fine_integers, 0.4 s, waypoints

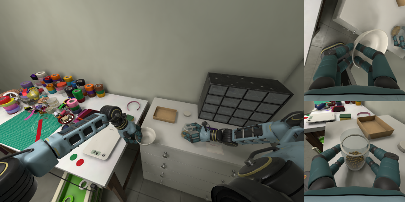R 413 -448 47, 79 45 -41, 50 -87 1, 51, tips 19 -32 130, 19 35 131, -19 36 131, -19 -32 131. L 481 -147 107, -10 -39 -91, -24 -88 41, 0, tips 18 8 130, 19 -7 130, -19 -7 131, -19 8 131. Camera 129 -44 643, 69 -37 -62, -48 -88 0
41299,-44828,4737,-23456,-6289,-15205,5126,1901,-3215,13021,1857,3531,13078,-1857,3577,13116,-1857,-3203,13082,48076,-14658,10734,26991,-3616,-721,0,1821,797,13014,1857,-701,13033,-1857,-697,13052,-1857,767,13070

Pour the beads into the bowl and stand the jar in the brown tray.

41344,-44805,5435,-23455,-6286,-15205,3626,1892,-1110,12481,1857,149,12101,-1857,242,12135,-1857,205,11915,47947,-14628,10755,27054,-3140,-636,0,1817,-1074,11933,1757,2095,11231,-1957,2103,11248,-1957,-2119,11084
